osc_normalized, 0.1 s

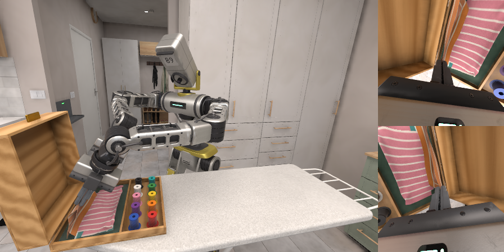R 577 45 980, 53 -19 -83, 67 -51 54, 2. L 663 158 980, 38 -38 -84, -67 51 -54, 2. Base. Camera 789 643 1310, -74 -62 -26, -64 77 2

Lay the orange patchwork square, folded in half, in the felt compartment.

[-0.018, 0.012, -0.014, 0.008, 0.001, 0.000, 1.00, -0.016, 0.014, -0.014, 0.006, 0.002, 0.000, 1.00, 0.000, 0.000, 0.000]
